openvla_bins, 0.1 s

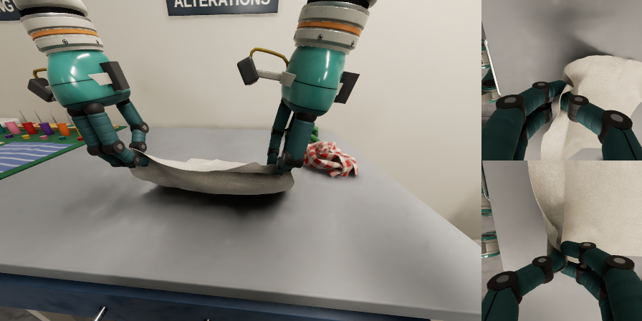R 60 7 245, -15 83 55, 11 -53 84, 0, tips 0 -5 142, 12 7 145, -12 4 144. L -173 -4 266, 15 85 51, 8 -53 85, 0, tips 0 3 143, 12 -3 146, -12 -2 146. Base. Head 6 29. Camera 993, 0 -88 -48

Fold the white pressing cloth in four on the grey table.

128 136 126 121 127 128 0 128 128 128 128 128 128 128 128 128 128 136 125 122 128 129 0 128 128 128 128 128 128 128 128 128 128 128 128 128 128
